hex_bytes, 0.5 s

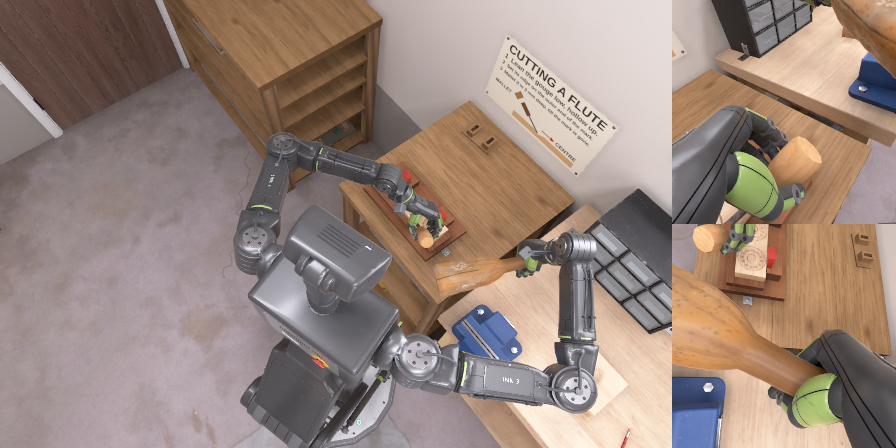R 454 1213 412, -8 92 -39, -15 38 91, 0, tips 14 48 120, 21 45 123, 5 43 121, -13 47 122, -27 47 108. L 226 1297 555, 4 89 -45, -100 2 -5, 32, tips 16 -23 124, 21 -71 125, 4 -69 125, -13 -64 121, -28 -67 109. Base. Camera 2278, -2 91 42, 100 2 0

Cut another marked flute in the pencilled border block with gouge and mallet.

800800800800800800FFF8008008008008008008008008008008008008008008007E37FA7F8800800800D277F480880E8008008008008008008057F3801800800800800800800
